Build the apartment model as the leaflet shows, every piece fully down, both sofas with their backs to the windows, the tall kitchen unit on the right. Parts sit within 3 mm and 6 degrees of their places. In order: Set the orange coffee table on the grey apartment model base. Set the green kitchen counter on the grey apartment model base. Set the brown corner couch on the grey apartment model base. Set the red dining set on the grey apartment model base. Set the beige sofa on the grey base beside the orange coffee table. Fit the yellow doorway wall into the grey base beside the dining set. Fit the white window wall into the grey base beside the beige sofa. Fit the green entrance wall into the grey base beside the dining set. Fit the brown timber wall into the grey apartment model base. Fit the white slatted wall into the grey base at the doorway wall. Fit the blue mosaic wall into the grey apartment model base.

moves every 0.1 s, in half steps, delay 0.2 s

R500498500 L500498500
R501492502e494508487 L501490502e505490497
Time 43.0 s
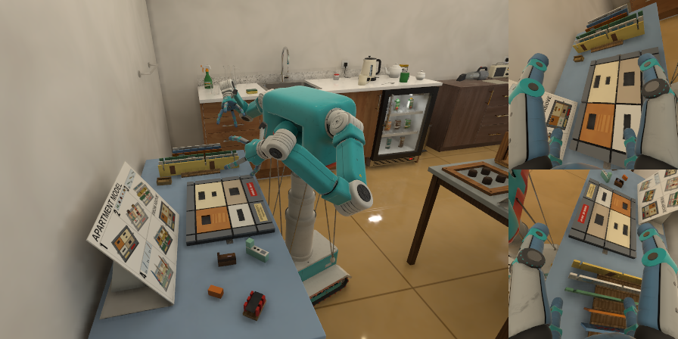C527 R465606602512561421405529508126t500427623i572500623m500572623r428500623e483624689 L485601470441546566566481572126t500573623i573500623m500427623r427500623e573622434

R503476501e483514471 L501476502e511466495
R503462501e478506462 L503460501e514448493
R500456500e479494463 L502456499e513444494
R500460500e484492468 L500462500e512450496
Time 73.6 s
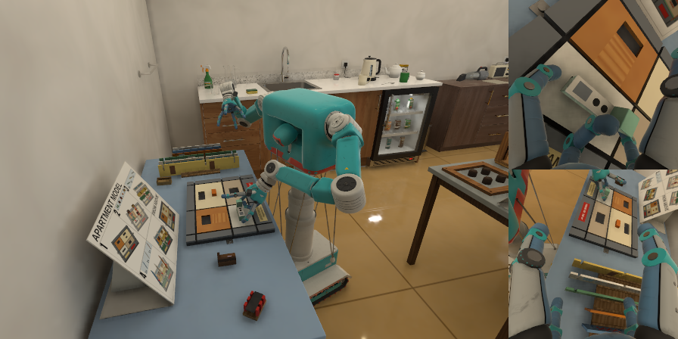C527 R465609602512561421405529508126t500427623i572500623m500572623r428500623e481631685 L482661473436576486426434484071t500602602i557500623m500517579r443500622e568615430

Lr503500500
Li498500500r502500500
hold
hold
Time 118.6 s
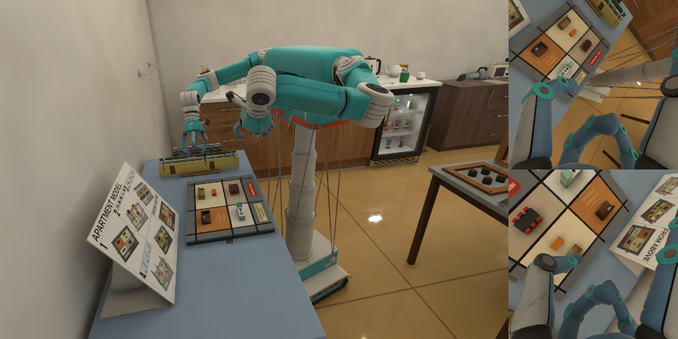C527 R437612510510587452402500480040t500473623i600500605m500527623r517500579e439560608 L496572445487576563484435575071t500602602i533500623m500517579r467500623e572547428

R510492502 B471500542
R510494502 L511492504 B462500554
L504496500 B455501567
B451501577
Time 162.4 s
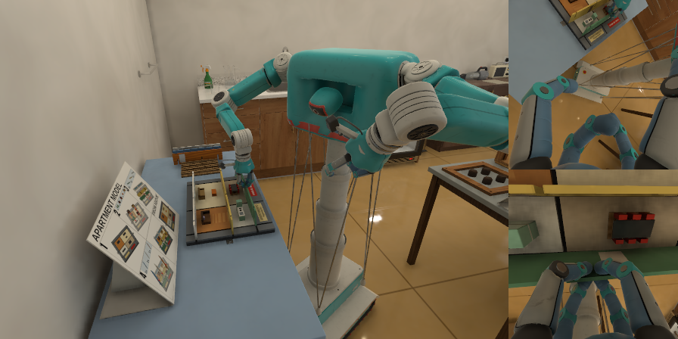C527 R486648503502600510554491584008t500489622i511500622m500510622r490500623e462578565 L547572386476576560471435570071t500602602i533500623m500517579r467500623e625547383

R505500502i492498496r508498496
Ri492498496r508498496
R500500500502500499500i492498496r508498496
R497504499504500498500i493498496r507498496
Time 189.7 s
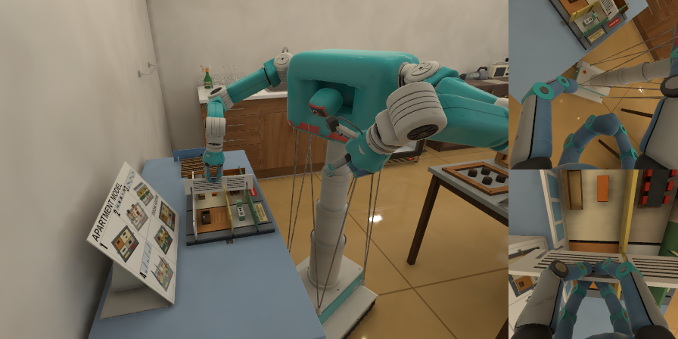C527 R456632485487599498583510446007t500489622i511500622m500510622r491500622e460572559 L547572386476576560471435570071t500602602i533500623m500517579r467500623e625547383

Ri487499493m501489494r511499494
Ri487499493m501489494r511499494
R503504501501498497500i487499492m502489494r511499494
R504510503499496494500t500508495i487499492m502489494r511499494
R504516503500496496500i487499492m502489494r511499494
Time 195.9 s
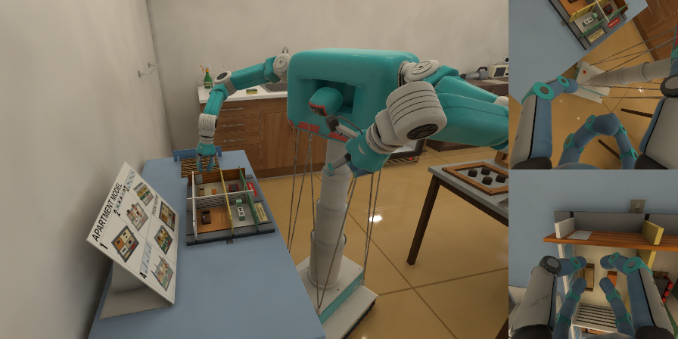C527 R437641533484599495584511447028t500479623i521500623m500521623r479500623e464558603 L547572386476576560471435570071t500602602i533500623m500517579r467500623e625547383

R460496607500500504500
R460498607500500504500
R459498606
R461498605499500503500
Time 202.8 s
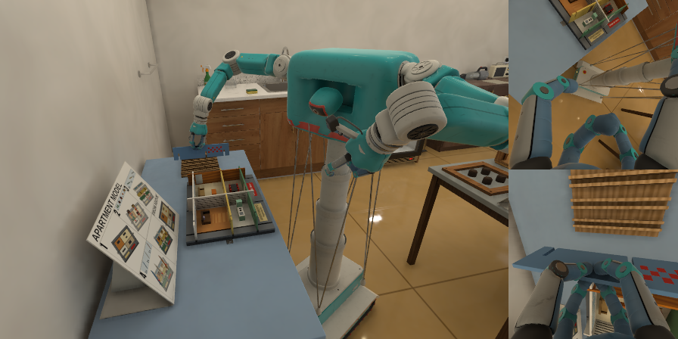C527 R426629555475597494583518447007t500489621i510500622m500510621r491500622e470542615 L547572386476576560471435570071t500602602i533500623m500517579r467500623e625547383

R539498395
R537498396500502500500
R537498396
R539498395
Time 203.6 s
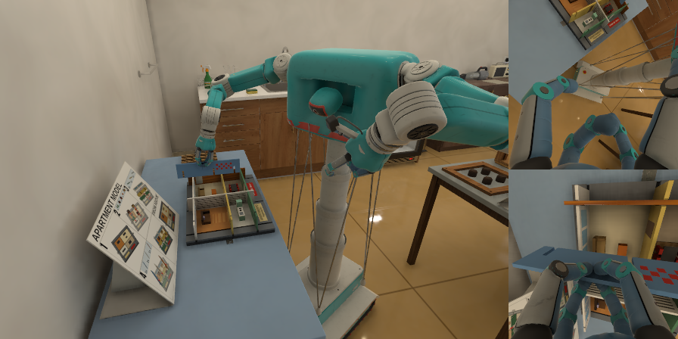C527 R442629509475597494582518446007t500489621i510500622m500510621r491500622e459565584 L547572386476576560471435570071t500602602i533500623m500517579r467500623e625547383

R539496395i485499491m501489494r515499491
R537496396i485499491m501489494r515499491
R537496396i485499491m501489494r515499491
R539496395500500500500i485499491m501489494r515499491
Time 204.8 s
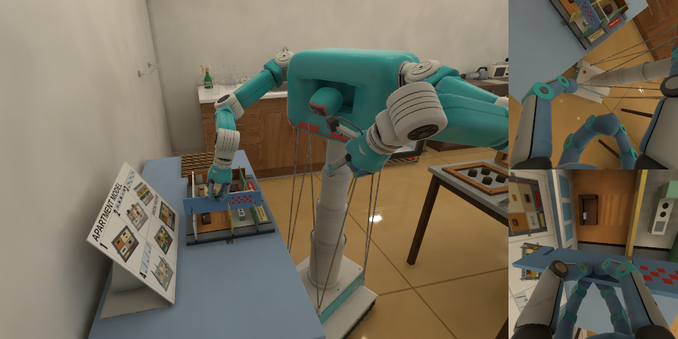C527 R464632449475597495582518446007t500489621i510500622m500510621r491500622e473573524 L547572386476576560471435570071t500602602i533500623m500517579r467500623e625547383

R501498502i485498491m502489494r515498491
R501498502i485498491m502489494r515498491
Rt500509495i485498491m502488494r516498491
R504502503501498497500i485498491m502488494r516498491
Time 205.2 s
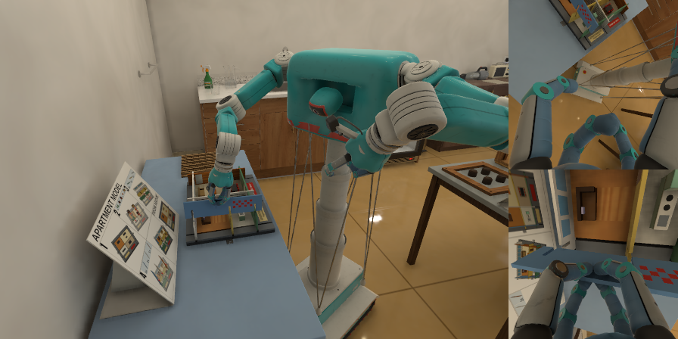C527 R464632448475597495582518446007t500489621i510500622m500510621r491500622e474573524 L547572386476576560471435570071t500602602i533500623m500517579r467500623e625547383

R504510503499496494500i485498491m502488493r516498490
R504516503i485498491m502489493r515498490
R502518504i486498491m502489493r515498490
R501524502t500508495i486498491m502490494r515498491
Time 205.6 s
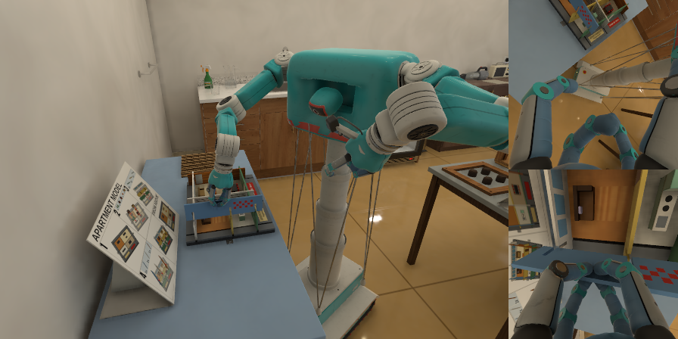C527 R465635448478597494584516448007t500489621i510500622m500510621r491500622e474575524 L547572386476576560471435570071t500602602i533500623m500517579r467500623e625547383

R501530502i485498491m502489494r515498491
R501530502t500509495i485498491m502488494r516498491
R503526501502500499500i484498491m502487493r517498490
R503524501t500510494i483498490m502487492r517498489
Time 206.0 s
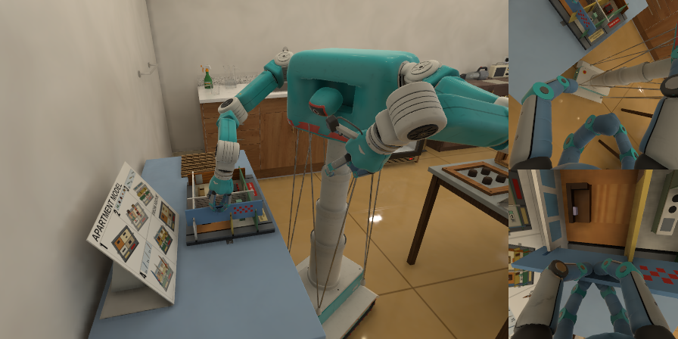C527 R464641448478597494584516448007t500489621i510500622m500510621r491500622e476577524 L547572386476576560471435570071t500602602i533500623m500517579r467500623e625547383

R501522502i483498490m502487492r517498489
R501520502502500499500i484498490m502488493r517498490
R501514502t500509495i484498490m502488493r516498490
R501506502i484498490m502488493r516498490
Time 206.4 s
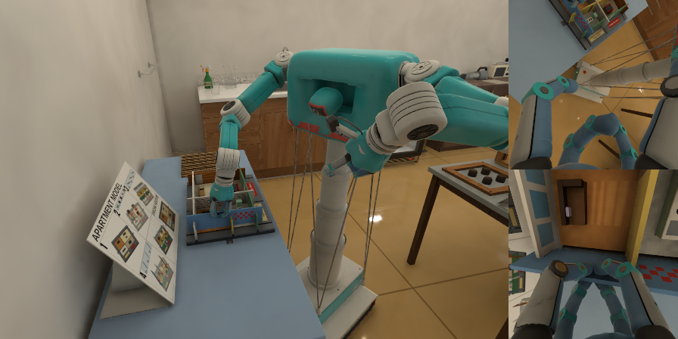C527 R465647448479598495584516448007t500490621i510500622m500510621r491500622e478579522 L547572386476576560471435570071t500602602i533500623m500517579r467500623e625547383

R501500502i484498490m502488493r516498490
Ri484498490m502488493r516498490
Ri484498490m502488493r516498490
R501498502i484498490m502488493r516498490
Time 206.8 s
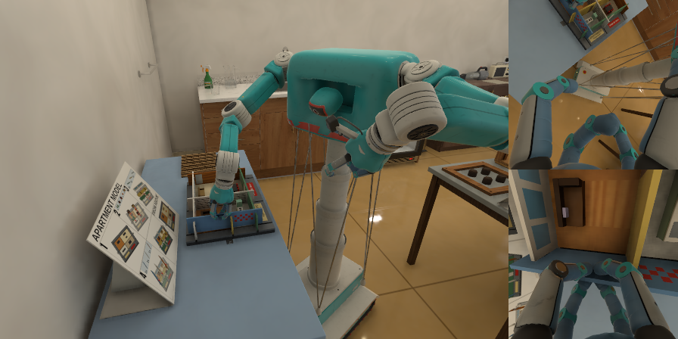C527 R465648448479598496584516448007t500489621i510500622m500510621r491500622e479579522 L547572386476576560471435570071t500602602i533500623m500517579r467500623e625547383

R501502502502500499500i484498490m502488493r516498490
R501506502i484498490m502488493r516498490
R502504499501500497500i484498490m502488493r516498490
Ri484498490m502488493r516498490
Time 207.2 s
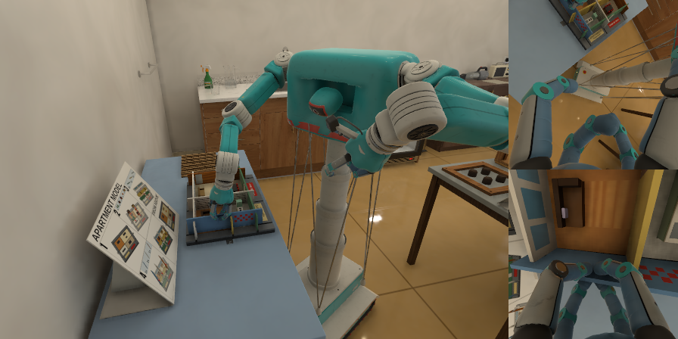C527 R464649448479598496584516448007t500489621i510500622m500510621r491500622e480579521 L547572386476576560471435570071t500602602i533500623m500517579r467500623e625547383

R501498497500500500500i484498490m502488493r516498490
Ri484498490m502488493r516498490
R503500501498500501500i484498490m502489493r516498490
R502502504496500502500i484498490m502489493r516498490
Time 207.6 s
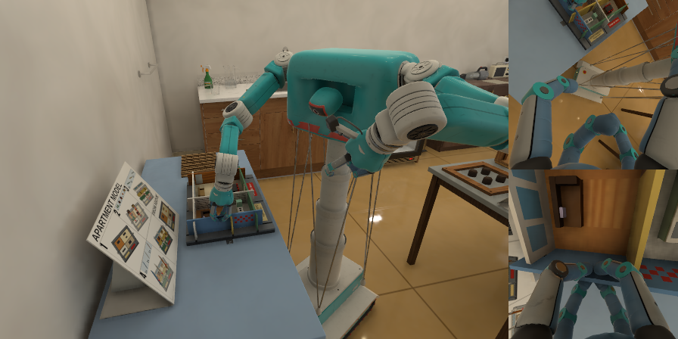C527 R465650448480598497584516448007t500489621i510500622m500510621r491500622e480579520 L547572386476576560471435570071t500602602i533500623m500517579r467500623e625547383

R503504505i484498490m502489493r516498490
R502504504498500501500i484498490m502488494r516498490
R502504504i483498490m502488494r516498490
Ri483498489m502488493r517498489
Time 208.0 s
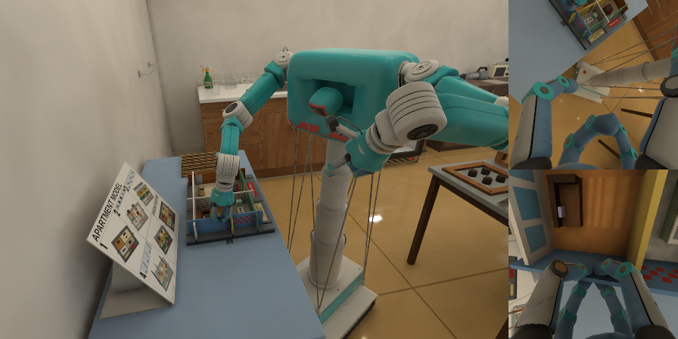C527 R465651448479598495584515448007t500489621i510500622m500510621r491500622e480580521 L547572386476576560471435570071t500602602i533500623m500517579r467500623e625547383

Ri483498490m502488493r517498490
R501500502i484498490m502488493r516498490
Ri484498490m502488493r516498490
Ri484498490m502488493r516498490
Rt500507496i488498493m502491495r512498493
Rt500502499i496499498m501497499r504499498
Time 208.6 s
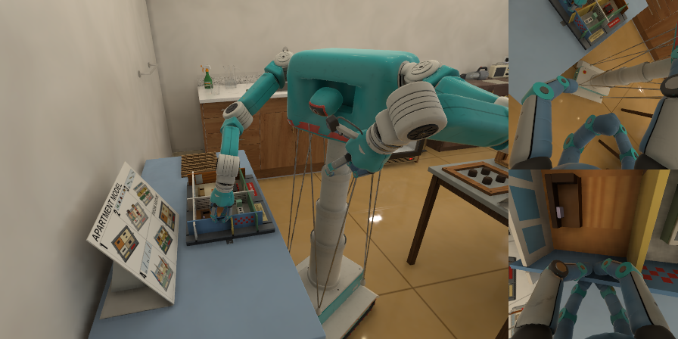C527 R465652448479598495584515448007t500489621i510500622m500510621r491500622e480580521 L547572386476576560471435570071t500602602i533500623m500517579r467500623e625547383

Rt500499500i501500500m500501500r499500500
Rt500498500i502500500m500502500r498500500
Rt500497500i503500500m500503500r497500500
Rt500496500i504500500m500504500r496500500
Rt500492501i508500500m500508500r491500500
R501496502t500494501i507500501m500508501r491500500
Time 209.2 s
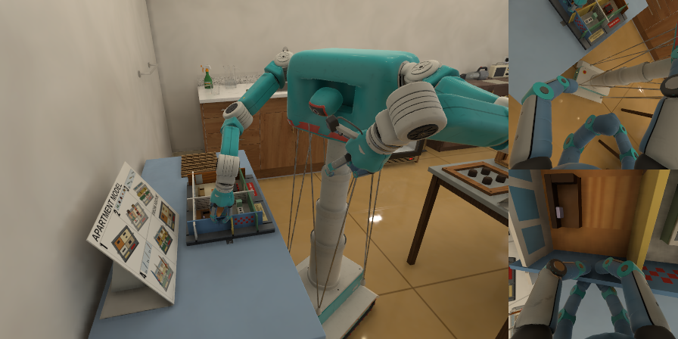C527 R465652448479598495584515448013t500486621i513500622m500513622r487500622e480580521 L547572386476576560471435570071t500602602i533500623m500517579r467500623e625547383

Rt500496501m500506501r494500501
Ri503500501m500503501
Rt500499501
hold
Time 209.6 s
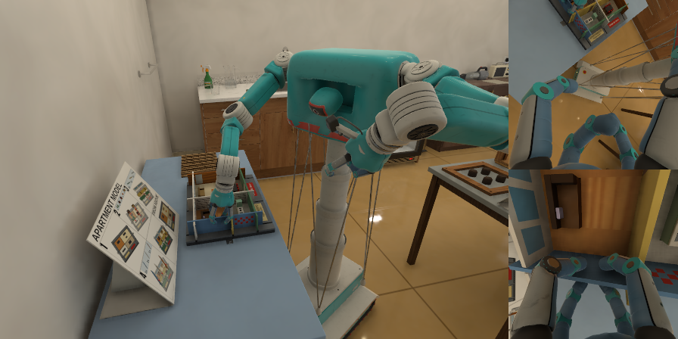C527 R465652448479598495584515448028t500480623i520500623m500521623r479500623e480580522 L547572386476576560471435570071t500602602i533500623m500517579r467500623e625547383

hold
R501480502t500494500i506500500m500506500r494500500
R501460502
R504440504r495500500
R507428510
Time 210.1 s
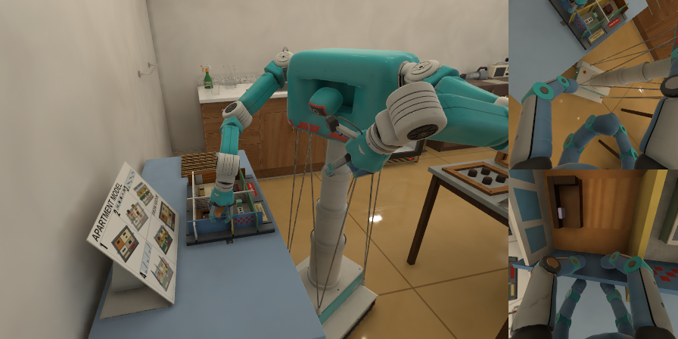C527 R465648449479598495584515448036t500475623i524500623m500524623r475500623e478579522 L547572386476576560471435570071t500602602i533500623m500517579r467500623e625547383

R516418523
R524418539
R531424554
R537432560
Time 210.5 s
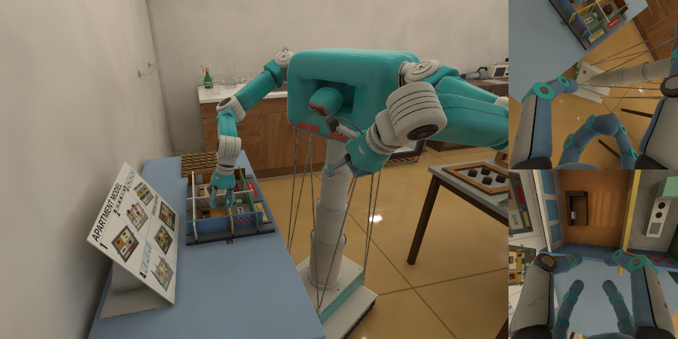C527 R468632453479598495584515448040t500473623i527500623m500527623r473500623e471575529 L547572386476576560471435570071t500602602i533500623m500517579r467500623e625547383

R540438567
R541446569
R539456563
R533464553
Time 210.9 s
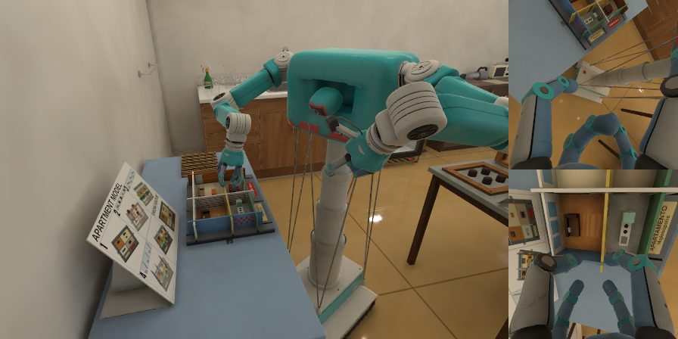C527 R475619467479597494584515448040t500473623i527500623m500527623r473500623e465573540 L547572386476576560471435570071t500602602i533500623m500517579r467500623e625547383

R520480530
R507492510
hold
hold
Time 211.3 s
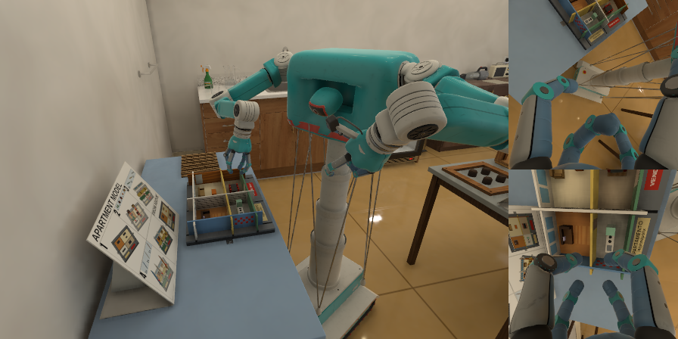C527 R480614475479598495584515448040t500473623i527500623m500527623r473500623e463573544 L547572386476576560471435570071t500602602i533500623m500517579r467500623e625547383

hold
hold
hold
hold
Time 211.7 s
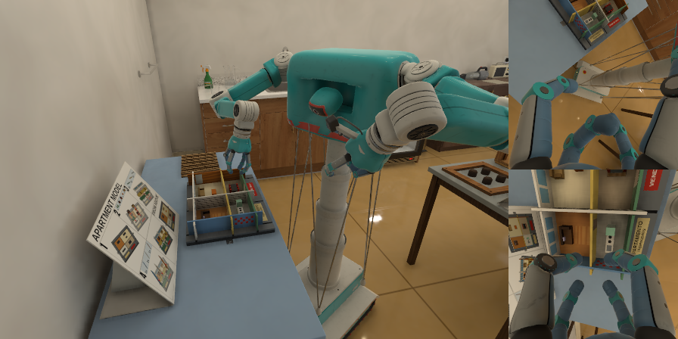C527 R480614474479598495584515448040t500473623i527500623m500527623r473500623e463573544 L547572386476576560471435570071t500602602i533500623m500517579r467500623e625547383

hold
hold
hold
hold
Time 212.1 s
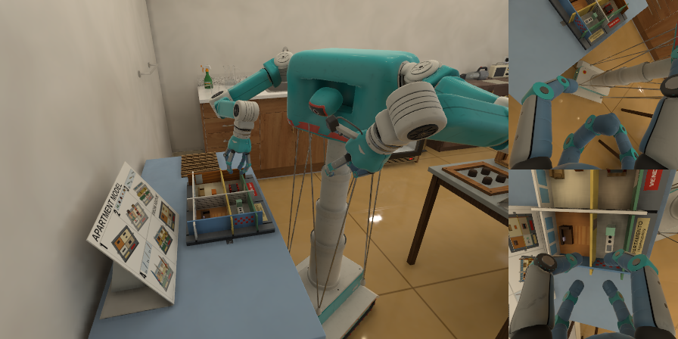C527 R480614474479598495584515448040t500473623i527500623m500527623r473500623e463573544 L547572386476576560471435570071t500602602i533500623m500517579r467500623e625547383

done
